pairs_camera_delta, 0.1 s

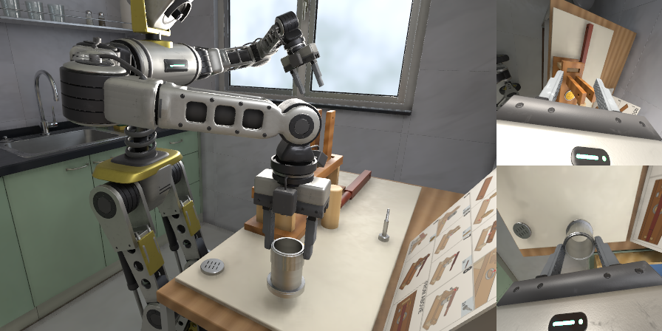R 67 133 532, -2 95 32, 91 15 -40, 57. L 205 -258 1038, 41 89 20, 75 -20 -63, 58. Camera 421, 1 -95 -31

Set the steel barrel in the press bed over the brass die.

R: position x=-20 y=-34 z=+2 rotation rx=+0.2 ry=-16.8 rz=-5.5 grip=-10 | L: position x=+0 y=+0 z=+0
